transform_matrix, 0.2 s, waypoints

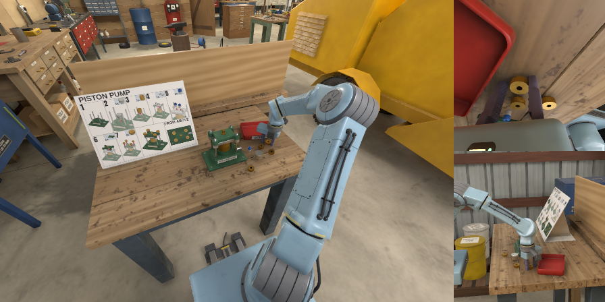R 532 -292 12, 0 0 -100, -81 -59 0, 38. Base. Camera 16 153 573, 67 -28 -69, -38 -92 0
matrix: 0.592 -0.806 0.002 0.532 -0.806 -0.592 -0.002 -0.292 0.003 0.000 -1.000 0.012; gripper: 0.038
base: 0.000 0.000 0.000

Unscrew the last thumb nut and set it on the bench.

matrix: 0.593 -0.805 0.008 0.533 -0.805 -0.593 -0.006 -0.292 0.009 -0.003 -1.000 0.014
base: 0.001 0.000 0.000
